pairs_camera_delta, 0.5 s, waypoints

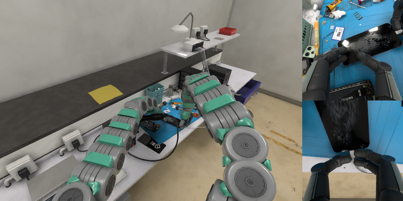R 220 172 1046, 0 81 58, 67 -43 60, 4, tips 0 -11 129, 12 11 131, -12 9 131. L 85 112 1084, 43 37 83, 55 62 -56, 23, tips 0 19 144, 12 -21 147, -12 -21 146. Camera 748, 0 -82 -58

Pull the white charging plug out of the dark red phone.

R: position x=+9 y=+3 z=-3 rotation rx=-0.1 ry=+0.3 rz=+0.1 grip=-4 thumb thumb_x=+0 thumb_y=+14 thumb_z=-9 index index_x=+0 index_y=-12 index_z=-7 middle middle_x=+0 middle_y=-12 middle_z=-7 | L: position x=-1 y=+10 z=+7 rotation rx=-0.5 ry=-0.3 rz=+0.2 grip=+4 thumb thumb_x=+0 thumb_y=+3 thumb_z=+2 index index_x=+0 index_y=+0 index_z=+0 middle middle_x=+0 middle_y=+1 middle_z=+1
